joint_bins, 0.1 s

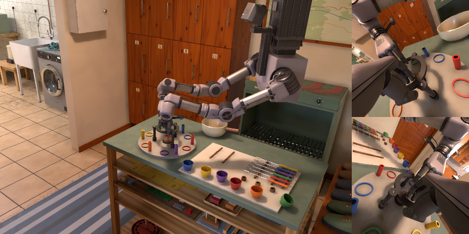R joints 55 -9 48 37 -97 -77, 637 -56 122, -1 9 -100, -2 100 9, 26, tips 15 27 124, 22 69 126, 5 67 125, -11 41 62, -27 39 55. L joints 53 -8 52 37 -98 -75, 636 70 120, -1 -8 -100, -2 100 -8, 27, tips 15 -26 124, 22 -67 125, 5 -68 125, -12 -41 62, -27 -39 56. Torso joints 731. Base. Camera 729 1667 931, -8 -91 -41, -100 7 3

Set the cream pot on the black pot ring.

129 128 131 128 125 130 68 128 128 128 128 128 128 128 128 128 128 128 128 128 128 129 129 128 130 129 124 129 69 128 128 128 128 128 128 128 128 128 128 128 128 128 128 128 128 128 128 128
